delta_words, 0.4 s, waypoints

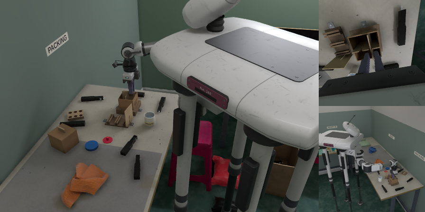R -155 802 1287, 0 100 0, 21 0 98, 14. Base. Camera 915, -1 57 82, 100 2 0

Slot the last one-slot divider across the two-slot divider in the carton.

R up 20 near 10 ccw 13 open 10 B500500500
